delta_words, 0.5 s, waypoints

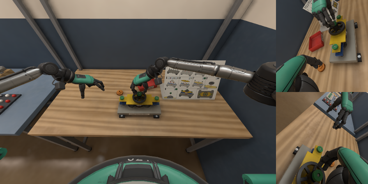R 11 422 374, 2 100 -1, -99 2 12, 35, tips 15 22 124, 24 72 125, 6 72 125, -10 39 65, -21 39 59. L -265 409 359, 0 100 0, -83 0 -56, 96, tips 15 12 123, 24 -105 124, 6 -106 125, -10 -40 66, -22 -39 60. Base. Head 0 47. Camera 605, 0 75 66, 100 0 0

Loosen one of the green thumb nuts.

R left 1 tipaway 1 cw 46 close 1t500500500i500500500m500500500r500500500l500500501 L right 0t500500500i500500500m500500500r500500500l500500500 B500500500 E500499
